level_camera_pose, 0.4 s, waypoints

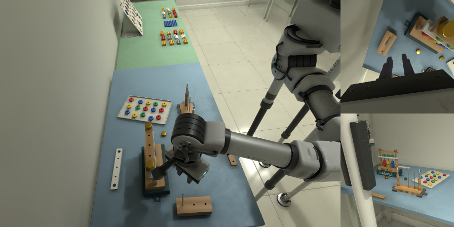R 26 533 226, 0 100 2, -75 -1 66, 26. Base. Camera 1521, -3 75 67, 100 4 0
R507633306500600502425499566026 B500500500

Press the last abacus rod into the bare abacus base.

R505636296499600501425499567026
